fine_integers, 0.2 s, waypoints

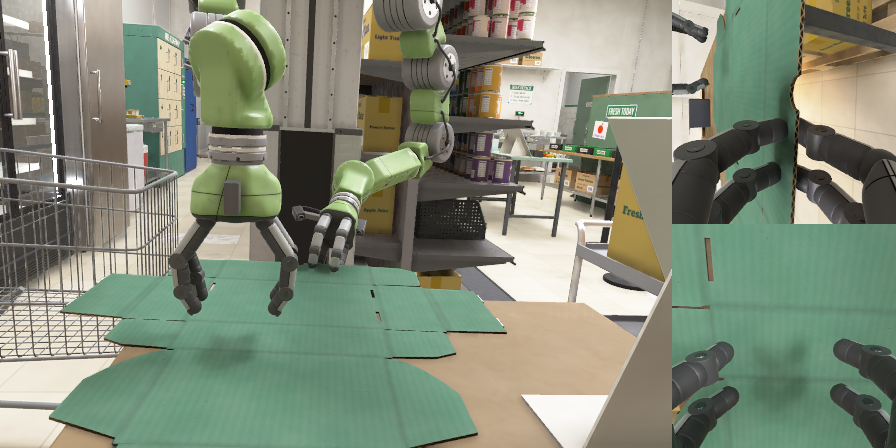R 657 -78 52, 0 1 -100, -1 100 1, 70, tips 18 -43 146, 18 43 146, -18 43 146, -18 -43 146. L 405 31 10, 86 -25 -45, -46 1 -89, 0, tips 18 9 145, 18 -5 143, -18 -8 144, -18 6 144. Base. Camera 1178 -14 253, -97 8 -21, 7 100 5
65689,-7811,5221,223,-31410,-99,6954,1849,-4262,14637,1842,4292,14636,-1842,4282,14640,-1842,-4286,14605,40502,3076,1006,-14676,17295,-11740,0,1819,924,14482,1842,-468,14253,-1842,-832,14439,-1842,621,14387,0,0,0

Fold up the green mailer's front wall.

65720,-7814,5195,223,-31401,-96,6999,1849,-4288,14639,1842,4328,14638,-1842,4318,14642,-1842,-4322,14606,40297,3256,967,-14728,17061,-11661,0,1839,-875,13536,1842,1622,12983,-1842,1881,12774,-1842,-1748,12907,5,19,-3
